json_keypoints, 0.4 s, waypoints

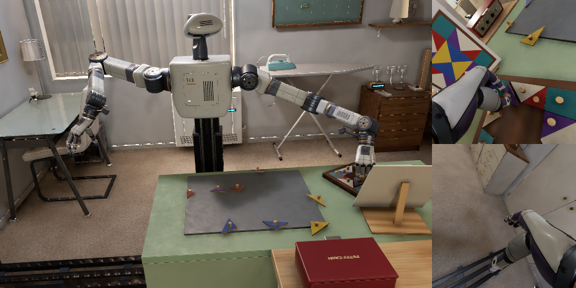R 320 -519 1021, 0 0 -100, 77 -64 0, 96, tips 15 -12 123, 21 106 124, 4 106 125, -13 107 122, -28 104 102. L 415 668 903, 0 0 -100, -95 32 0, 0, tips 15 -36 125, 16 -60 126, 7 -43 71, -10 -40 63, -21 -39 57. Base. Camera 1745 164 1684, -91 -6 -42, -4 100 -4
{"right": {"points": [319.9, -519.4, 1141.1, 275.5, -482.2, 1021.1, 364.8, -556.3, 1021.2], "thumb": [14.9, -12.1, 123.1], "index": [21.1, 105.7, 124.2], "middle": [4.0, 106.3, 125.3], "ring": [-12.5, 106.7, 121.6], "little": [-28.1, 104.4, 102.2]}, "left": {"points": [414.8, 667.8, 1023.4, 404.9, 671.4, 903.4, 424.2, 665.0, 903.3], "thumb": [15.0, -36.1, 124.8], "index": [15.6, -59.6, 125.7], "middle": [6.7, -43.3, 70.7], "ring": [-9.8, -40.2, 63.0], "little": [-21.4, -39.2, 56.9]}, "base": [0.0, 0.0, 0.000]}

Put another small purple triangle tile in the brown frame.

{"right": {"points": [320.1, -519.7, 1141.1, 275.8, -482.5, 1021.0, 365.0, -556.6, 1021.1]}, "left": {"points": [415.3, 666.4, 1015.5, 406.2, 669.3, 895.4, 425.2, 663.0, 895.5], "thumb": [15.2, -39.9, 123.9], "index": [15.9, -56.1, 124.8], "middle": [6.6, -43.1, 71.2], "ring": [-9.9, -40.3, 62.9], "little": [-21.0, -39.2, 57.3]}, "base": [0.0, -0.2, 0.000]}
